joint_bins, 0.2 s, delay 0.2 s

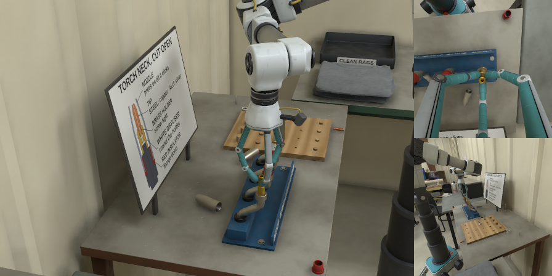R joints 68 23 -87 113 69 -92 63, 468 30 166, 0 0 -100, 90 44 0, 12, tips 0 -13 200, 10 6 198, -12 7 199. Torso joints 501. Base. Camera 831 1052 869, -20 -86 -48, -97 24 -2

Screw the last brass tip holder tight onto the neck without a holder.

126 128 131 128 127 126 148 0 128 128 128 128 128 128 128 127 128 128 128 128 128
